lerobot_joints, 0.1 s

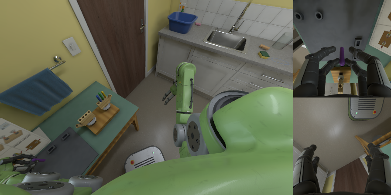R joints 26 -40 93 66 105 165 -11, 381 -341 219, 0 0 -100, 0 100 0, 126, tips 18 -74 147, 18 74 147, -18 74 147, -18 -74 147. L joints 65 -1 70 36 135 145 -87, 315 571 158, 13 -21 -97, 85 53 0, 32, tips 19 24 147, 18 -24 147, -18 -13 147, -18 13 147. Torso joints 733. Base. Camera 97 -24 807, 51 -20 -84, -36 -93 0
{"right_j1.pos": 25.7, "right_j2.pos": -40.2, "right_j3.pos": 92.8, "right_j4.pos": 65.6, "right_j5.pos": 104.7, "right_j6.pos": 165.0, "right_j7.pos": -11.0, "right_grip.pos": 100, "right_thumb_x.pos": 18.4, "right_thumb_y.pos": -73.9, "right_thumb_z.pos": 146.7, "right_index_x.pos": 18.4, "right_index_y.pos": 73.7, "right_index_z.pos": 146.7, "right_middle_x.pos": -18.4, "right_middle_y.pos": 73.7, "right_middle_z.pos": 146.7, "right_ring_x.pos": -18.4, "right_ring_y.pos": -73.7, "right_ring_z.pos": 146.7, "left_j1.pos": 64.7, "left_j2.pos": -1.3, "left_j3.pos": 69.7, "left_j4.pos": 35.7, "left_j5.pos": 134.8, "left_j6.pos": 145.5, "left_j7.pos": -86.9, "left_grip.pos": 25, "left_thumb_x.pos": 18.6, "left_thumb_y.pos": 23.9, "left_thumb_z.pos": 146.6, "left_index_x.pos": 18.4, "left_index_y.pos": -23.7, "left_index_z.pos": 146.8, "left_middle_x.pos": -18.4, "left_middle_y.pos": -12.6, "left_middle_z.pos": 147.2, "left_ring_x.pos": -18.4, "left_ring_y.pos": 13.1, "left_ring_z.pos": 147.4, "t1.pos": 733.0, "forward.pos": 0.0, "left.pos": 0.0, "turn_left.pos": 0.0}

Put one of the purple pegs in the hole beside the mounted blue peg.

{"right_j1.pos": 25.8, "right_j2.pos": -40.1, "right_j3.pos": 92.9, "right_j4.pos": 65.5, "right_j5.pos": 104.8, "right_j6.pos": 165.0, "right_j7.pos": -11.0, "right_grip.pos": 100, "right_thumb_x.pos": 18.4, "right_thumb_y.pos": -73.8, "right_thumb_z.pos": 146.7, "right_index_x.pos": 18.4, "right_index_y.pos": 73.6, "right_index_z.pos": 146.7, "right_middle_x.pos": -18.4, "right_middle_y.pos": 73.6, "right_middle_z.pos": 146.7, "right_ring_x.pos": -18.4, "right_ring_y.pos": -73.6, "right_ring_z.pos": 146.7, "left_j1.pos": 58.3, "left_j2.pos": -2.9, "left_j3.pos": 71.4, "left_j4.pos": 38.2, "left_j5.pos": 134.2, "left_j6.pos": 148.1, "left_j7.pos": -81.5, "left_grip.pos": 25, "left_thumb_x.pos": 18.6, "left_thumb_y.pos": 24.0, "left_thumb_z.pos": 146.6, "left_index_x.pos": 18.4, "left_index_y.pos": -24.0, "left_index_z.pos": 146.9, "left_middle_x.pos": -18.4, "left_middle_y.pos": -1.6, "left_middle_z.pos": 142.6, "left_ring_x.pos": -18.4, "left_ring_y.pos": 0.5, "left_ring_z.pos": 142.5, "t1.pos": 733.0, "forward.pos": 0.0, "left.pos": 0.0, "turn_left.pos": 0.0}
